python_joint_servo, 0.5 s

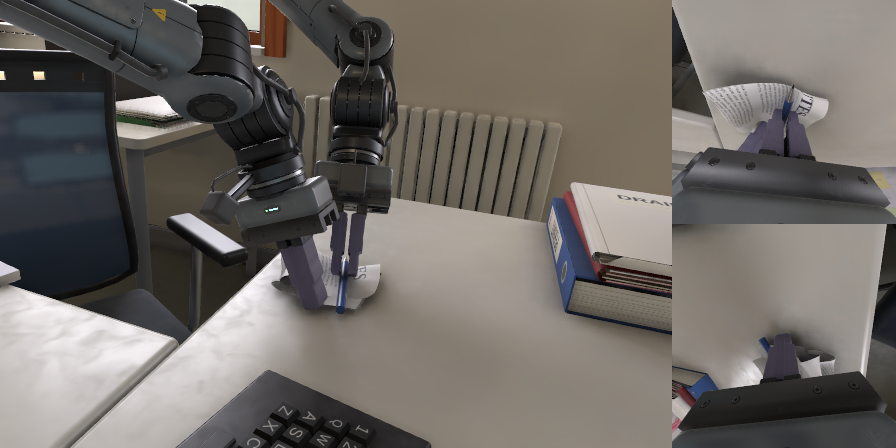R joints 32 16 -68 67 -27 -57 9, 507 -74 16, 37 -6 -93, -91 15 -38, 0. L joints 44 3 -58 30 -50 -8 3, 530 -9 24, 6 -54 -84, 100 10 0, 9. Torso joints 530. Base. Camera 599 -557 291, -14 92 -36, 98 18 7
right.servo_j([0.563, 0.274, -1.182, 1.178, -0.471, -0.996, 0.155])
right.gripper.move(0.000)
left.servo_j([0.760, 0.056, -1.005, 0.530, -0.880, -0.141, 0.058])
left.gripper.move(0.009)
torso.move(0.530)
base.move(0.000, 0.000, 0.000)

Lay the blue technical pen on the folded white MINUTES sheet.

right.servo_j([0.562, 0.273, -1.184, 1.173, -0.469, -0.995, 0.155])
left.servo_j([0.759, 0.057, -1.006, 0.531, -0.879, -0.140, 0.057])
left.gripper.move(0.024)
base.move(0.000, 0.000, -0.001)
